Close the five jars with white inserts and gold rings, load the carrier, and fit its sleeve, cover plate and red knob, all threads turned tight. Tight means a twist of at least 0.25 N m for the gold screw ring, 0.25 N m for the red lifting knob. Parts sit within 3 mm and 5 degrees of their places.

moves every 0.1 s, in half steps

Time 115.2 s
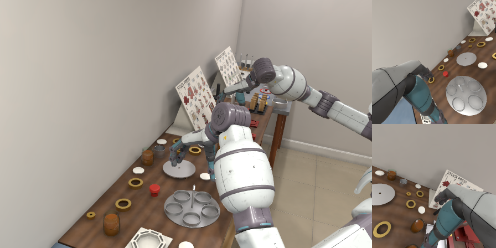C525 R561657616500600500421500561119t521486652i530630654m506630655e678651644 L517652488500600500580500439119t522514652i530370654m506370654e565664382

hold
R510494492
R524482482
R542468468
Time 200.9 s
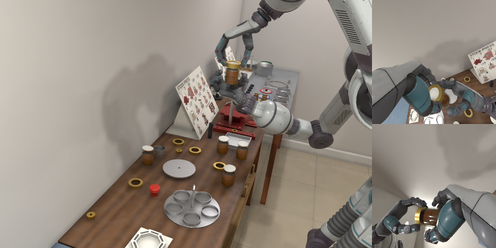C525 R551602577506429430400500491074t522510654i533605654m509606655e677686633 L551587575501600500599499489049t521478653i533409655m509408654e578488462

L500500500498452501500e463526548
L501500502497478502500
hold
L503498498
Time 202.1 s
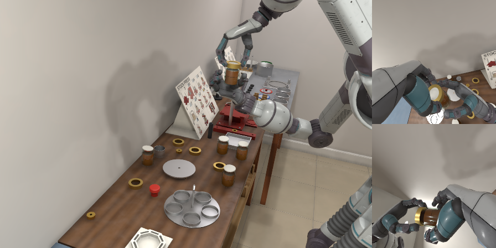C525 R551602577507429430400500491074t522510654i533605654m509606655e677685634 L551587575500600499600500504049t521478653i533409655m509408654e573491469

Rt500501500i500497500m500498500
R499502498t500504500i500494500m500494500e501504493
R499504498t500508500i500491500m500491500e500508484
R499506498t500510500i500489500m500489500e500510479
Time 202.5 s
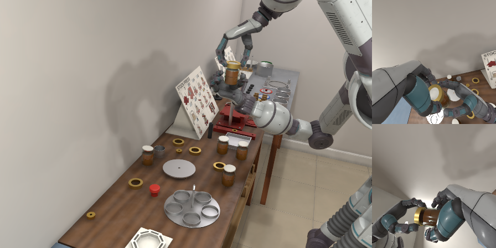C525 R550602576507429430400500491062t522515654i533598655m509599655e677686632 L551587575500600499600500504049t521478653i533409655m509408654e573491469

Rt500510500i500489500m500489500e499510482
Rt500510500i500490500m500490500
Rt500501500i500499500m500499500 L500500500500508500500e482520485
Rt501513498i499494499m500494498 L500498500500534500500e448562447
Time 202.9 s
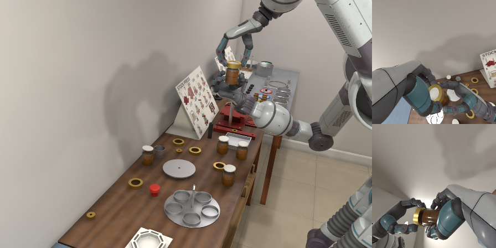C525 R550603577506429430400500491051t521520654i534592655m509592655e677688630 L551587575500600499600500499049t521478653i533409655m509408654e572492467

Rt502526494i499488497m499488495 L497502499501560497500e426600415
R498500497t503534491i498484496m499484494 L494500494502578499500
Rm499484495 L496500493502584499500
Rt503535491i498481496m499481495 L501496497503588501500e477576412
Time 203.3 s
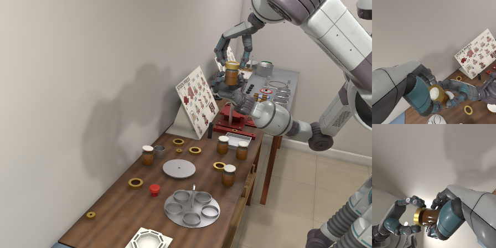C525 R550603576506429429400500491048t521523653i533591654m509592654e677688630 L551587575500600498585499447049t522478653i533409655m509409654e560510450

L503498501502588499500
L501498502502584499500e479576436
L496502500502582499500e480570452
L495500498502580499500
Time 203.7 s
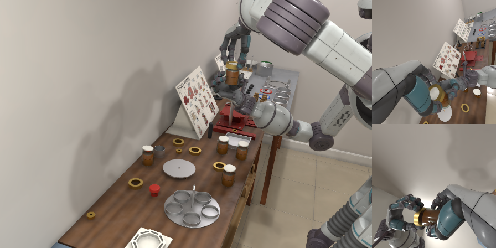C525 R550603576506429430400500491048t521523653i533591654m508591654e677687630 L551587575499600498547499412049t523478653i533409655m509409654e556525437

L497498499503578498500
L500500500502578499500
L498498501502578499500e466570509
L498498501501582497500
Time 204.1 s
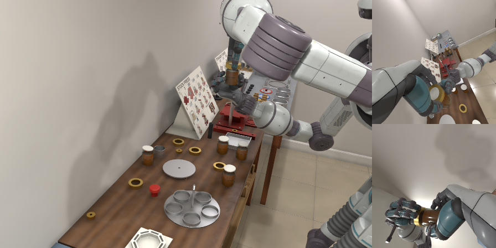C525 R550603576506429429400500491048t522523653i533591654m508591654e677687630 L551587575498600500486500401049t523478653i533409655m509409654e550539436

L498500501501586497500e462560544
L497500502499588498500
L497498502500588500500e465544572
L498498501500588500500
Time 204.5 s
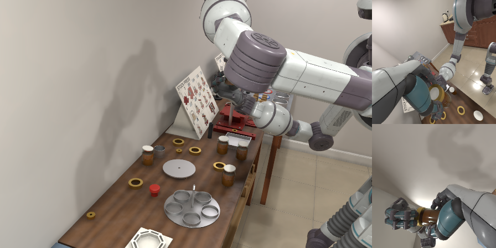C525 R550603576506429430400501491048t522523653i533591654m508591654e677687630 L551587575499600501437500422049t523478653i534409655m509408654e543551447

L500498500499588498500e472526586
L498502501497588499500
L499500503498588501500t500465491e481512597
L499498503498586501500e489500591
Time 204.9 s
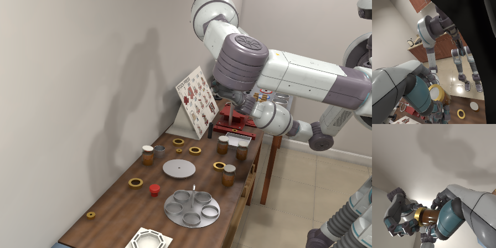C525 R550603576506429430400501491048t522523653i533591654m508591654e677687630 L551587575500600502402500481049t523477653i533408655m508408654e537556464

L499498503498578501500e494486581
L501500502497562499500
L500500500498542501500
L497496499498530501500e501494531
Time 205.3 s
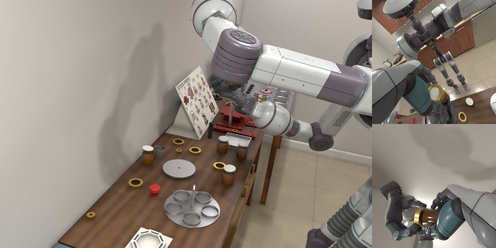C525 R550603577506429430400501491048t522523653i533591654m508591654e677688630 L551588575501600502402500518049t523477653i533408655m508408654e536556476

L499498498498528501500t499465491
L500498500498530501500
L499502503498530501500e501490527
L499500503498530501500e506468524
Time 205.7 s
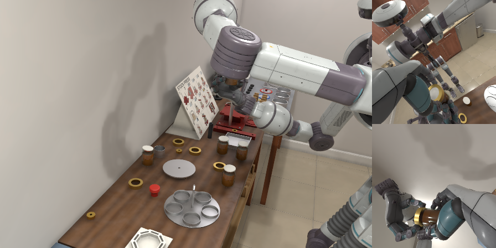C525 R550603576506429430400501491048t522523653i533591654m508591654e677687630 L551588575501600501408501539049t522477653i533408655m508408654e536555481

L499498503501530502500e510458517
L500496500501532502500e510462517
L502498499501530502500e510464517
L500498500498530501500e514454517
